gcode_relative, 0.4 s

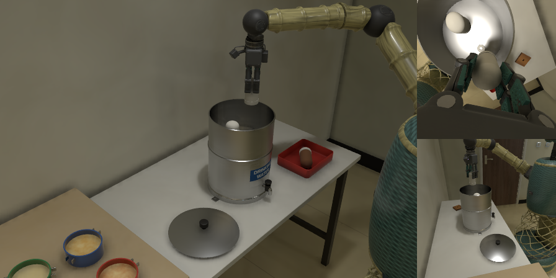R 726 -29 407, 0 -2 -100, 56 -83 1, 46. Camera -130 1209 1093, 56 -65 -52, -76 -65 1

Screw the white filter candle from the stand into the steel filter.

G91 G1 X-9.9 Y17.3 Z-79.4 A0.2 B0.0 C11.5 S36.5
